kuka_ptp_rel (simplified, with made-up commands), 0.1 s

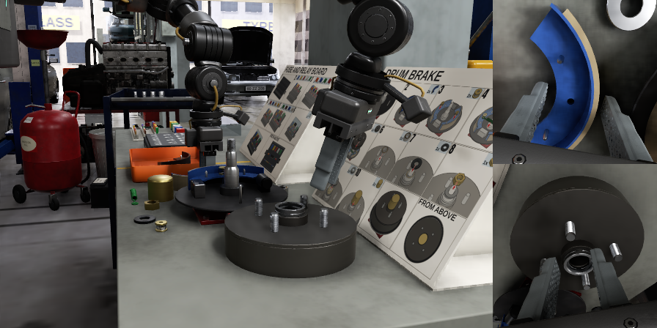R joints 100 26 -127 74 -59 35 7, 573 -253 119, -22 22 -95, -72 -70 0, 32. L joints 89 17 -120 99 -60 -5 -11, 487 150 23, 0 0 -100, -2 -100 0, 54. Torso joints 781. Camera 290 -846 274, 27 94 -21, 96 -27 0

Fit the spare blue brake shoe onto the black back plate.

L: PTP_REL {A1 -0.03, A2 -0.08, A3 0.00, A4 -0.10, A5 -0.02, A6 0.04, A7 -0.02}
L: GRIP(14.3)
